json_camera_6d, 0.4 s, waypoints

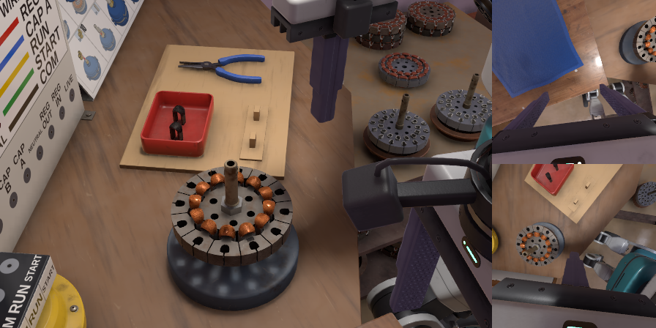R 94 -68 696, 0 74 68, 91 -27 30, 0. L 144 154 412, 0 73 68, -19 -67 72, 128. Camera 1401, 0 -73 -68
{"right": {"position": [0.094, -0.068, 0.696], "rotation": [-0.408, -0.620, 0.670, 0.913, -0.274, 0.302], "gripper": 0.000}, "left": {"position": [0.144, 0.154, 0.412], "rotation": [-0.981, 0.133, -0.141, -0.194, -0.670, 0.717], "gripper": 0.128}}

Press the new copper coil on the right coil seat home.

{"right": {"position": [0.105, -0.076, 0.700], "rotation": [-0.408, -0.622, 0.668, 0.913, -0.278, 0.299], "gripper": 0.076}, "left": {"position": [0.144, 0.154, 0.412], "rotation": [-0.981, 0.133, -0.141, -0.194, -0.669, 0.718], "gripper": 0.128}}
